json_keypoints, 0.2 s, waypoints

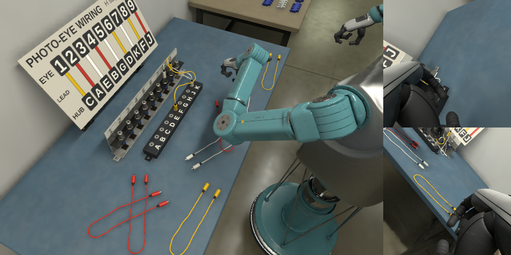R 387 -320 192, 0 0 -100, 70 72 0, 14, tips 17 26 106, 17 67 108, 6 44 74. L 522 175 110, 0 6 -100, -99 -16 -1, 14, tips 18 -27 107, 17 -68 108, 6 -44 74. Base. Camera -135 737 909, 52 -29 -80, -50 -87 0
{"right": {"points": [387.4, -320.7, 312.4, 375.3, -332.7, 192.4, 399.1, -308.3, 192.4], "thumb": [16.9, 26.4, 106.5], "index": [17.3, 67.4, 107.9], "middle": [6.3, 43.5, 73.9]}, "left": {"points": [521.9, 168.4, 229.5, 505.3, 172.6, 109.5, 538.8, 178.0, 109.9], "thumb": [17.6, -26.8, 106.5], "index": [17.1, -67.7, 107.7], "middle": [6.5, -43.8, 74.3]}, "base": [0.0, 0.0, 0.000]}

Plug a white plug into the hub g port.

{"right": {"points": [387.4, -320.8, 312.3, 375.3, -332.8, 192.3, 399.1, -308.5, 192.3], "thumb": [16.7, 26.2, 106.4], "index": [16.9, 66.8, 107.8], "middle": [6.3, 43.5, 73.2]}, "left": {"points": [504.4, 165.9, 220.1, 493.8, 148.1, 100.7, 525.4, 159.4, 100.9], "thumb": [17.7, -27.1, 106.4], "index": [17.3, -67.4, 107.6], "middle": [5.7, -43.1, 73.8]}}
